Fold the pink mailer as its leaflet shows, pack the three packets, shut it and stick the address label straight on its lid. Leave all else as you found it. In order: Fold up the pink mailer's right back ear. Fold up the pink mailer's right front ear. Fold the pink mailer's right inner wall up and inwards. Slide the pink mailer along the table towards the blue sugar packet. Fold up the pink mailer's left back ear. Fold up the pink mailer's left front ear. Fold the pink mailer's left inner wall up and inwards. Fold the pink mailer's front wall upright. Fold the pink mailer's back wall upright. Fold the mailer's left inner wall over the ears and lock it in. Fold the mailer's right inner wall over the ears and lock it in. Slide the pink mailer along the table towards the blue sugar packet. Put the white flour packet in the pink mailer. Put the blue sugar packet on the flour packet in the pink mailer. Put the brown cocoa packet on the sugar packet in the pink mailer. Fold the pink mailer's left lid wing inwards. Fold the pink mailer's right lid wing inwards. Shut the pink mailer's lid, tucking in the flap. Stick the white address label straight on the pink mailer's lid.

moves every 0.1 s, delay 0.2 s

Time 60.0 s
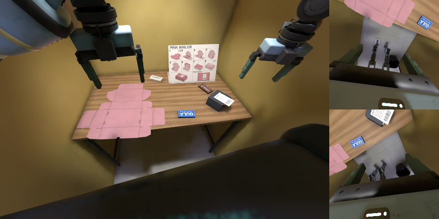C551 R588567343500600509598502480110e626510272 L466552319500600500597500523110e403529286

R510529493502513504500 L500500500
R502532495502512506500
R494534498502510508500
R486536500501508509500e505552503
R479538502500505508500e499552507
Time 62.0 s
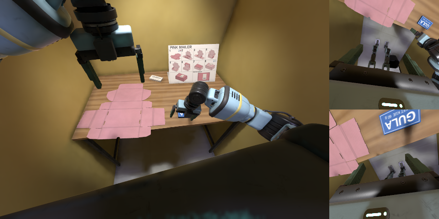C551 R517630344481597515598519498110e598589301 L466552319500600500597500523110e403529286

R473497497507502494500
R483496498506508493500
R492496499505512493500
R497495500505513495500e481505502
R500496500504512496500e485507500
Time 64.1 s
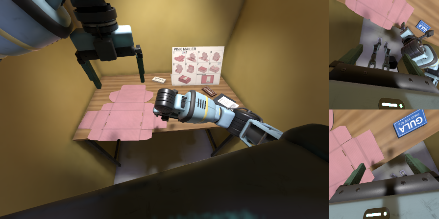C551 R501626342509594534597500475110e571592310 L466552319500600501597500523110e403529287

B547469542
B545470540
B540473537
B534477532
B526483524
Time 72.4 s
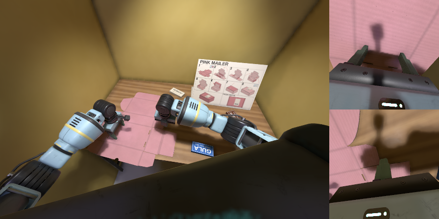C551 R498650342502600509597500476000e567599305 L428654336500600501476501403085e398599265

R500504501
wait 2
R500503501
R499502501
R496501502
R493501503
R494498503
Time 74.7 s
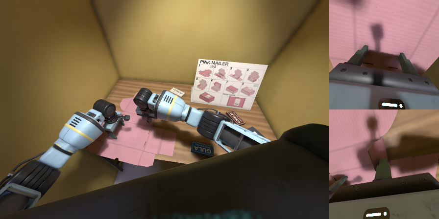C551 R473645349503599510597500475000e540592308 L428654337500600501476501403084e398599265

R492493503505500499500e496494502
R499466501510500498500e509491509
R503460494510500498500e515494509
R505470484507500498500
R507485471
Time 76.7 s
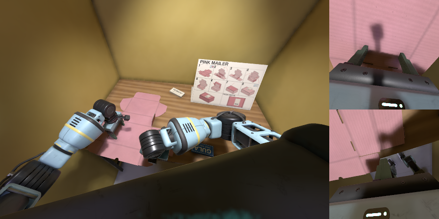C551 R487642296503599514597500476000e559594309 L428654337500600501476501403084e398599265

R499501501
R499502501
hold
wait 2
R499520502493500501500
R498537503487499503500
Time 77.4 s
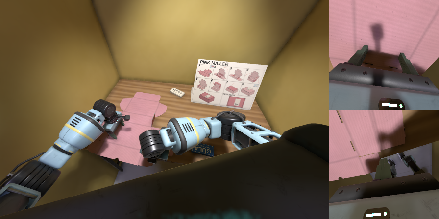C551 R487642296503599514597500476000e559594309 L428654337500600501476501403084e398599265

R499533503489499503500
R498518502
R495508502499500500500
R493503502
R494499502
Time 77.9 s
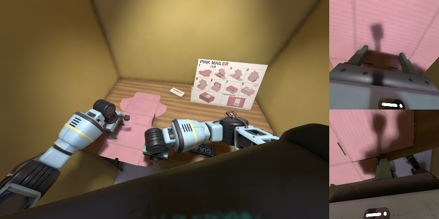C551 R486654296500600500597500477000e563599306 L428654337500600501476501403084e398599265

R495495502
R494485503504500500500e493492506
R490477504508500499500e486489509
R485475505509500499500e480489508
R481478506509500499500
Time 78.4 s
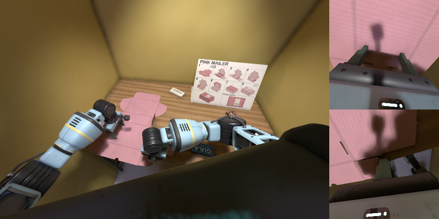C551 R484652297501600502597499477000e560598307 L428654337499600501476501403084e398599265

R476483507507500500500
R473490508504500500500
R470499508
R471505508
R473507507498500501500
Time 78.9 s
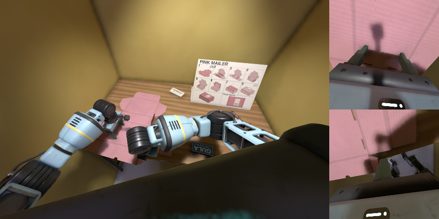C551 R475641299504599515597499476000e547593310 L428654337499600501476501403084e398599265

R475509507496500502500
R477513506495500502500
R480519505494500502500
R483522504492500502500e489503494
R486518504494500502500
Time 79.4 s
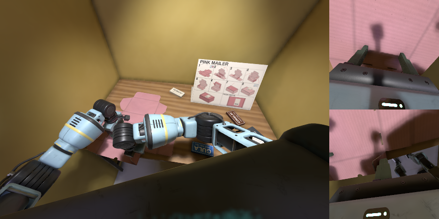C551 R461645303503599510597500476000e536593306 L428654337499600501476501403084e398599265

R492491503504499500500
R499463502514499497500
R507458509516500496500
R516470518512501497500
R526487527e524489515
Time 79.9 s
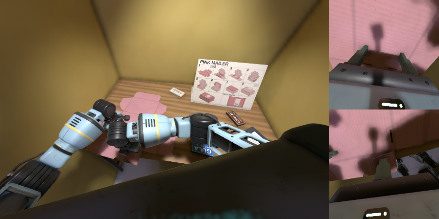C551 R455644304503599512597500477000e531591306 L428654337500600501476501403084e398599265

R534500530500500500500e536494515
R542505523498500500500
R548507510497500500500
R552507502497500500500
R553506499498500501500e555501500
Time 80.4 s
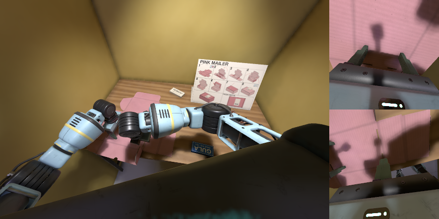C551 R468637315505598522597500476000e545586313 L428654337500600501476501403084e398599265

R553507498498500501500e555498498
R553507498497500500500e554497494
R553507498497500500500e554496489
R549506499497500500500e550493487
R530504500
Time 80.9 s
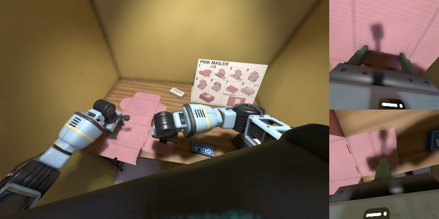C551 R500640315504599517597500477000e575587312 L428654337500600501476501403084e398599265

R510502500
hold
hold
R497520501493501501500
R495536500486502503500
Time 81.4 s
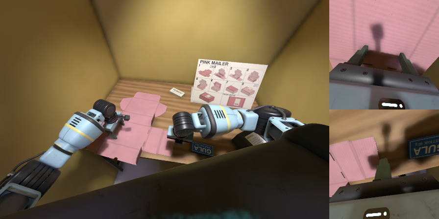C551 R514642314503599514597500477000e590585308 L428654337500600501476501403084e398599265

R496533500489501503500
R497519501
R495508501499500500500
R493502502
R495499502
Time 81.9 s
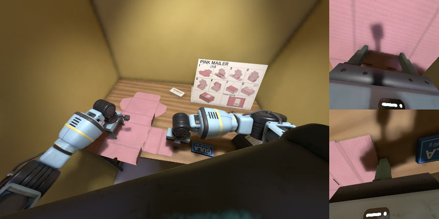C551 R512655314500600500597500475000e589590305 L428654337499600501476501403084e398599265

R496495502
R494485502504500500500
R491476503508500499500e493491509
R486474504509500499500
R482476505509500499500
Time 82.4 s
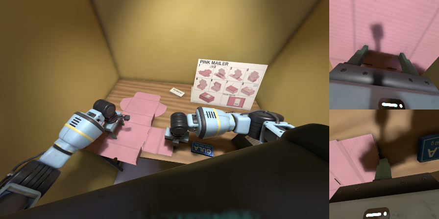C551 R511652314502600502597499475000e586590306 L428654337499600501476501403084e398599265

R477479506508500500500
R474485507507500500500
R470493508
R468502508
R471504508500500501500
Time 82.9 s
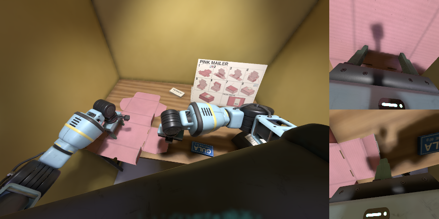C551 R503639317506598516597498475000e577586312 L428654337499600501476501403084e398599265

R473506508498500501500
R474509507497500502500e478500501
R476512507496500502500
R479516506494500502500
R481519506493500502500
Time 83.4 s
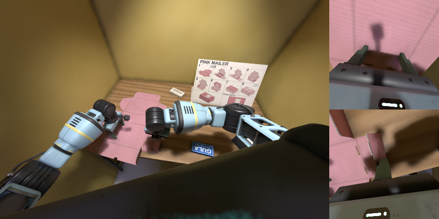C551 R488642320504599515597500475000e563587313 L428654337499600501476501403084e398599265

R483521505492500502500
R485518504494500502500
R492494503503500500500
R498466501514500497500
R501454501519500496500e495478512
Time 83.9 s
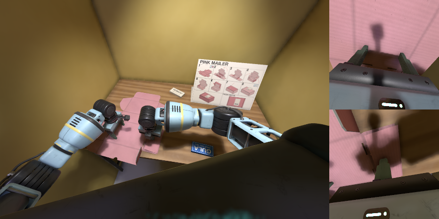C551 R478651323501600502597499475000e554591311 L428654337499600501476501403084e398599265

R503456500518500496518
R504468500512500498500
R505482500506500501537
R505492500502500502500
R505495500499500503532
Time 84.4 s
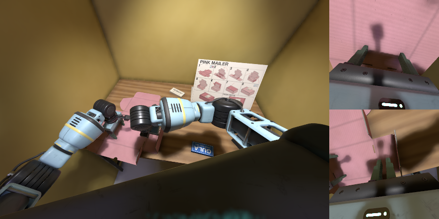C551 R479631323506596529597501475018e552582316 L428654337499600501476501403084e398599265

R505497499498500504500
R505498499498500504532
R505499499499500504500
R505499500499500504532
R506498500498500505500
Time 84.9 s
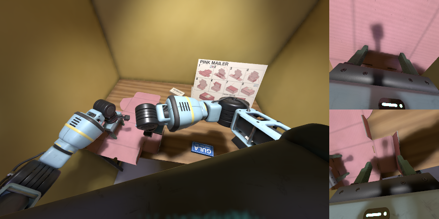C551 R482628322500596529597507475078e558582316 L428654337499600501476501403084e398599265

R505498499498500504500
R503500500499500502500
hold
hold
R499500500
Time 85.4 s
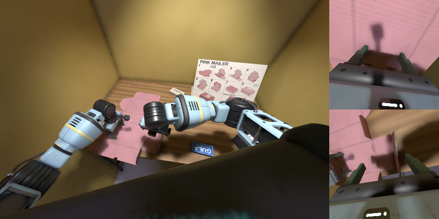C551 R484627321493596527596514475110e564583316 L428654337499600501476501403084e398599265

R499503500499500501500
R495520502497499505500
R492539503493498510500e514517490
R491549503488497509500e511519489
R491548503486497506500e503518489
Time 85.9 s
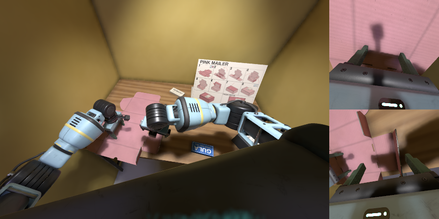C551 R483633321488596524595518476110e566585314 L428654337499600501476501403084e398599265

R492537502489498503500e497513492
R494522502494499502500
R494511502
R493503502
R493500502
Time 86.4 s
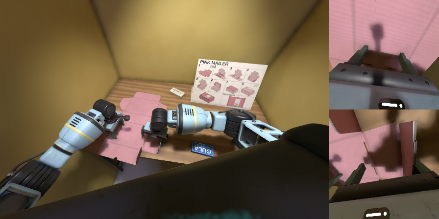C551 R479651322480598506595521475110e567593310 L428654337499600501476501403084e398599265

R494496502501500502500
R496487502505501504500
R494478503508501506500
R491475503510502506500
R488475504510502505500
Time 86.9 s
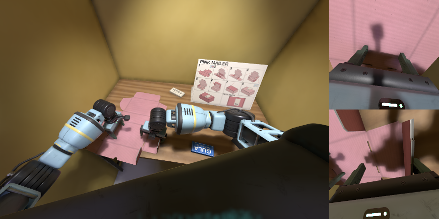C551 R477648323478597510594524476110e566592310 L428654337499600501476501403084e398599265

R485476505510502506500
R482478506509503507500e494495504
R480482505507502507500
R480484505507502506500
R492480503508503505500
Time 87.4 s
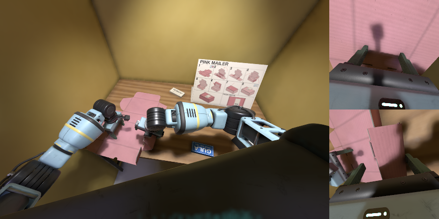C551 R472636324471592526591535477110e565590312 L428654337499600501476501403084e398599265

R505473500509504503500
R507465500506503496500
R501463500501502490500e479476513
R497476501
R499492501500500497500
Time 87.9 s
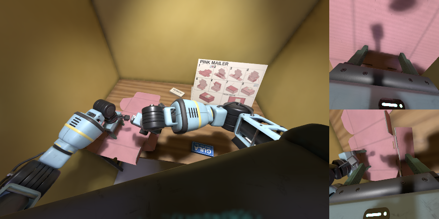C551 R470623325470587538589540477110e562587314 L428654337499600501476501403084e398599265

hold
hold
R495504501501484490495 L496489502506500498500
R492508501502468479489 L491472506511498497486
R491507501503462475500 L484469515510486496500
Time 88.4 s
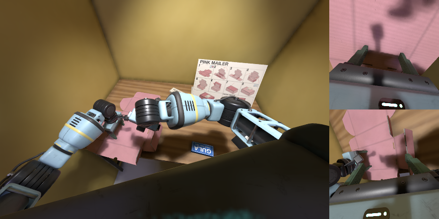C551 R469617325477590538592533480108e558582316 L428654337500600501476501403084e398599265

R493508501503462475495e476475506 L480481520505472495472
R494508502503462476500e475476504 L477491525501463495500
R494508503503462476494e473479501 L475496529499459495478
R494510503503462475500e473483499 L474499530499458494500
R494512503502463476497e474486497 L473500529500457494478
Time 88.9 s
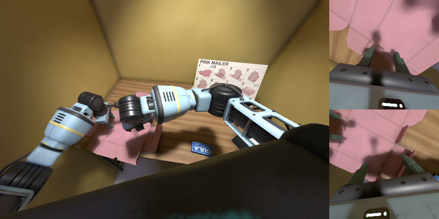C551 R465621326495594533587488548088e546570319 L418642347503599513520512403046e394596264

R492518502498467483500 L474500529500458494500
R491523502493474489500 L475498529500460495479
R493526502491484495500 L481500522499469496500
R494522501491492500500 L487500515500478498500
R496521500491496502500 L489500512500483498500
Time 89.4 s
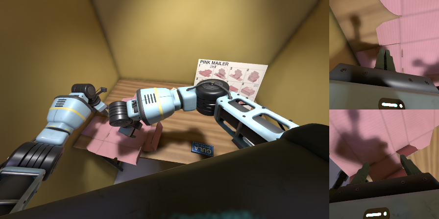C551 R461630327507595530538469587085e534565318 L404642363504599514583505445000e403588276

R497520500491497502500 L490499512500484498500
R496521501491497502500 L490499512500484498500
R495530502488495502500 L494500507500490499500
R494540501485493502500 L498501502500496500500
R495537500488495502500
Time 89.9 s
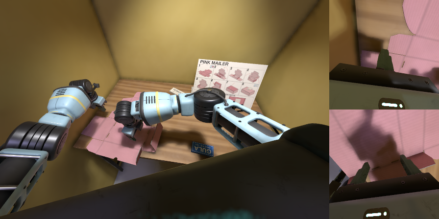C551 R459642328503599513531487594085e534572316 L399641369504599515597500474000e411575286

R497527500e493511493
R499514500
R500511499 L500502500
hold
hold
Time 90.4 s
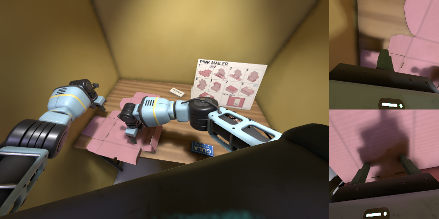C551 R457654329500600500525500597084e529579312 L398641369503599515597501475000e411573287

hold
hold
R511511496 L509500499
R521511493 L519500496
R529511491 L523501493
R532511492 L525499493
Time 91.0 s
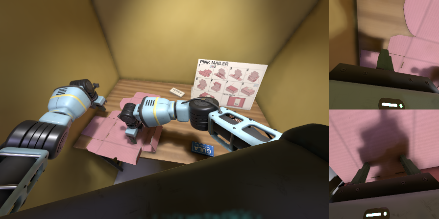C551 R458654328499600501525500597085e531579313 L400641369503599515597501475000e411576285

R533511492499500498500 L526500494
R532511492 L524500494
R532511492 L524500494
R533511491 L524501494499500500500
R533511491e527501502 L525501495
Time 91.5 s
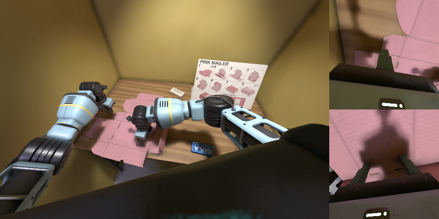C551 R470654324498600501524500597085e546580316 L414641365503599515597501475000e410588279

R532511492 L525500495
R532511492499500498500 L524500494
R530511492 L522501494
R521511494 L514500497
hold
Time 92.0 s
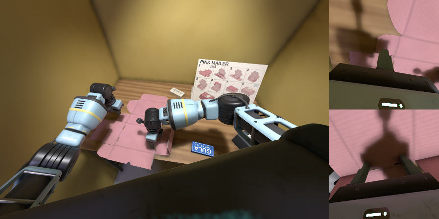C551 R482654321498600501524500597085e560579317 L426642362503599515597501475000e413593277

R509511497
hold
L500500500
hold
L493506500499499500500
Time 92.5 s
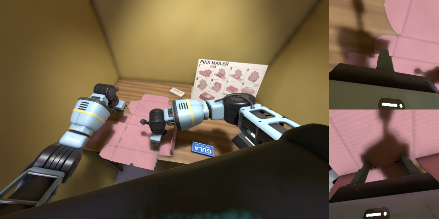C551 R487654320498600501524500597085e563579317 L430642360503599514597500475000e415594276

L480516501497498500500
L473523501496497500500
L473523500496497501500
L481519500
L493515500
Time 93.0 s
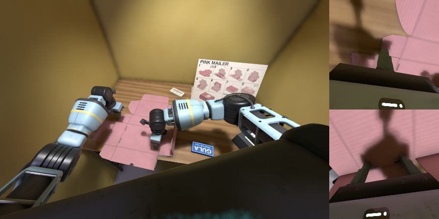C551 R487654320498600501524500597085e563579317 L423648360503599511598499478000e414593277

L502510500
L506504500
L507500500
L505497500
L503490500
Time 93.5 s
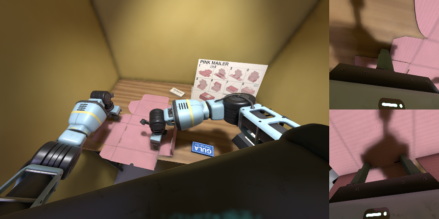C551 R487654320498600501524500597085e563579317 L419654360502600509598500479000e415592278

L506481499
L511477499501500499500
L516477498503500499500
L521481496504500499500
L525487495504500499500e498510492
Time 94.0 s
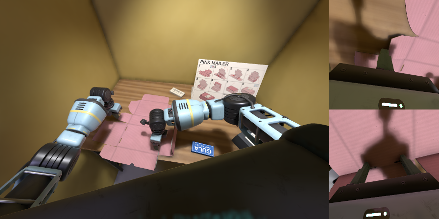C551 R488654320499600500524500597085e563579317 L422647359502599510598500480000e413593277

L528496495
L531506494
L528507496498500499500
L526508496497500500500
L525511496496500501500
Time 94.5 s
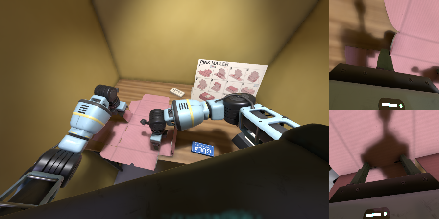C551 R488654320499600500524500597085e563579317 L434641357503599515598501480000e414597274

L522517496496500501500
L519521497497500500500
L516523498498500500500
L510507499502500499500
L504478500507500498500
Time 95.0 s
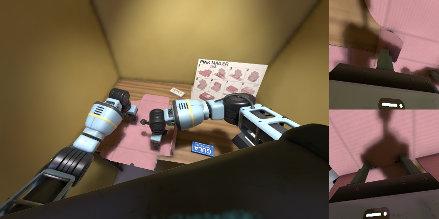C551 R488654320499600500524500597085e563579317 L446648354502600509598500480000e422599275

L496461498510500498500
L492463492509500499500
L486477482506500499500
L478492471
L471502464498500500500
